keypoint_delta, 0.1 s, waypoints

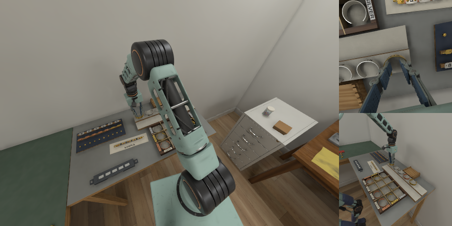R -221 616 533, 1 100 -1, -86 0 -51, 34. Camera 683, 0 75 66, 100 0 0

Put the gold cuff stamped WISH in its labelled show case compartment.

R603487446497499498505499502
